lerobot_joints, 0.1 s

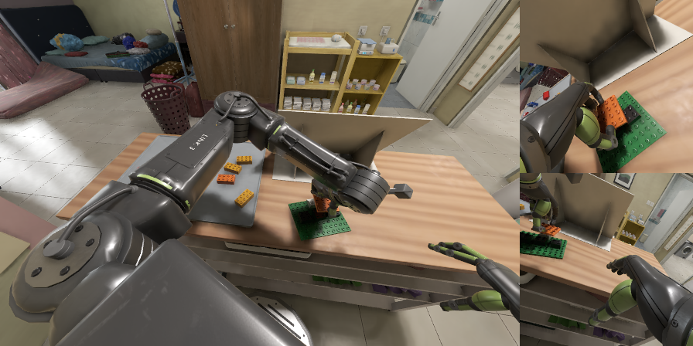R joints -13 57 12 132 -110 52 -166, 392 -242 71, 15 39 -91, 91 31 28, 96, tips 15 -12 123, 21 106 124, 4 106 125, -13 107 122, -28 104 102. L joints 94 15 -102 110 61 -102 128, 445 37 62, 0 0 -100, -83 -56 0, 30, tips 16 -16 109, 16 -78 109, 6 -45 63, -10 -43 56, -22 -42 50. Torso joints 341. Base. Head 33 47. Camera 88 42 510, 57 38 -73, 55 -84 0
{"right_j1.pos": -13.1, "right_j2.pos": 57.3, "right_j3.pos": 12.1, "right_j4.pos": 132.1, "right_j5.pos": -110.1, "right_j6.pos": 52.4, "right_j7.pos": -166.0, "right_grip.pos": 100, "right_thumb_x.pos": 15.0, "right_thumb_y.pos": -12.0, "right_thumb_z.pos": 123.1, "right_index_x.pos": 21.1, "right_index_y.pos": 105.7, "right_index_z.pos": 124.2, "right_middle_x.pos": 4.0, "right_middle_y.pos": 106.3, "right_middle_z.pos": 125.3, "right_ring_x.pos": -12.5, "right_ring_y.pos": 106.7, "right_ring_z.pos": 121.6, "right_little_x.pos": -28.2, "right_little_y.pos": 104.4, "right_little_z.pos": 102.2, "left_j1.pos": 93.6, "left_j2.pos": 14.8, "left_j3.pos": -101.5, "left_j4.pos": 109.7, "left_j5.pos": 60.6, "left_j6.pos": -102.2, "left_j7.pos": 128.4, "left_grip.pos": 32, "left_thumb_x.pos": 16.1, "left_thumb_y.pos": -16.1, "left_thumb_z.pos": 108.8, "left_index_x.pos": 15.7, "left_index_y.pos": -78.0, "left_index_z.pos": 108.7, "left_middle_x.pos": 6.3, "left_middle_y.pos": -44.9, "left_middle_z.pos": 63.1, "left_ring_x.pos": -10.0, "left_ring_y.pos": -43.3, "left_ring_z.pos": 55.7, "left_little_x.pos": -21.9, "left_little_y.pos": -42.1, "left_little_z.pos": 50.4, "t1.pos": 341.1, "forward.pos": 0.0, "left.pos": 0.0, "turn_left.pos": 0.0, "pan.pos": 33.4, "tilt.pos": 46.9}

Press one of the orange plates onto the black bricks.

{"right_j1.pos": -12.8, "right_j2.pos": 57.5, "right_j3.pos": 12.2, "right_j4.pos": 132.4, "right_j5.pos": -110.0, "right_j6.pos": 52.7, "right_j7.pos": -165.6, "right_grip.pos": 100, "right_thumb_x.pos": 14.9, "right_thumb_y.pos": -12.0, "right_thumb_z.pos": 123.1, "right_index_x.pos": 21.1, "right_index_y.pos": 105.6, "right_index_z.pos": 124.3, "right_middle_x.pos": 3.9, "right_middle_y.pos": 106.3, "right_middle_z.pos": 125.3, "right_ring_x.pos": -12.6, "right_ring_y.pos": 106.7, "right_ring_z.pos": 121.6, "right_little_x.pos": -28.2, "right_little_y.pos": 104.3, "right_little_z.pos": 102.2, "left_j1.pos": 94.2, "left_j2.pos": 8.5, "left_j3.pos": -102.8, "left_j4.pos": 103.1, "left_j5.pos": 66.0, "left_j6.pos": -104.6, "left_j7.pos": 136.6, "left_grip.pos": 16, "left_thumb_x.pos": 16.7, "left_thumb_y.pos": -32.9, "left_thumb_z.pos": 103.8, "left_index_x.pos": 18.6, "left_index_y.pos": -61.9, "left_index_z.pos": 102.5, "left_middle_x.pos": 6.3, "left_middle_y.pos": -45.0, "left_middle_z.pos": 63.1, "left_ring_x.pos": -10.1, "left_ring_y.pos": -43.5, "left_ring_z.pos": 55.5, "left_little_x.pos": -21.6, "left_little_y.pos": -42.1, "left_little_z.pos": 50.3, "t1.pos": 339.1, "forward.pos": -0.1, "left.pos": 0.1, "turn_left.pos": 0.0, "pan.pos": 33.3, "tilt.pos": 46.9}
